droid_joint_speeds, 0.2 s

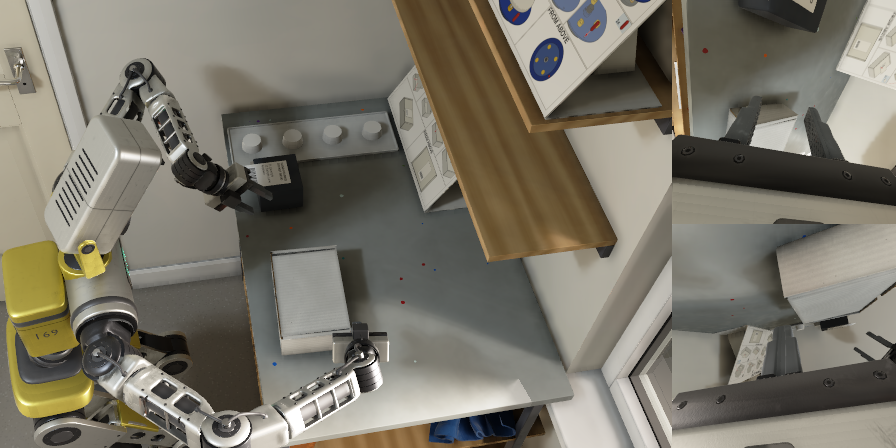R joints 112 57 -119 80 -24 56 -76, 545 -231 923, 25 77 -58, -96 29 -2, 0. L joints 116 49 -97 135 -113 81 -5, 429 136 955, 68 -6 -73, 73 -6 69, 52. Torso joints 273. Base. Camera 157 -1047 2433, 23 57 -79, 95 -32 4

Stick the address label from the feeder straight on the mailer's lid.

[-0.02, -0.02, 0.00, -0.02, 0.01, 0.00, -0.01, 1.00, -0.02, -0.01, -0.01, -0.03, -0.01, -0.02, -0.02, 0.53, 0.000, -0.226, -0.009, 0.36]
